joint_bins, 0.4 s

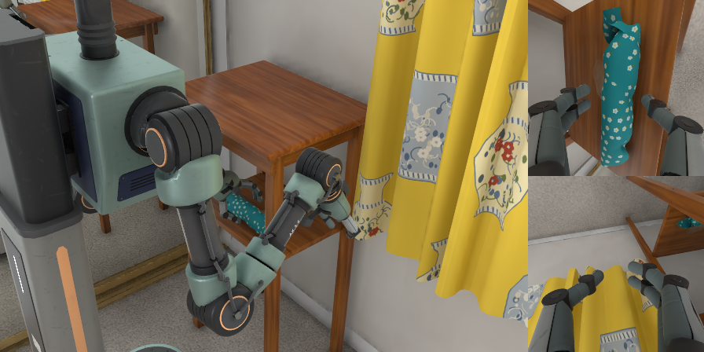R joints -2 11 131 16 -99 -77, 466 -236 779, 48 12 -87, 2 99 15, 33, tips 0 -26 145, 12 25 146, -12 24 146. L joints -6 -2 97 12 -58 -7, 512 180 590, 55 -20 -81, -83 -1 -56, 72, tips 0 45 146, 12 -44 147, -12 -44 147. Torso joints 578. Base. Camera -365 -980 1569, 54 67 -51, 78 -63 1

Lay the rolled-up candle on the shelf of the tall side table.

128 128 128 128 128 128 68 128 128 128 128 128 128 128 128 128 84 150 165 174 153 110 147 128 128 128 128 128 128 128 128 128 128 128 128 128
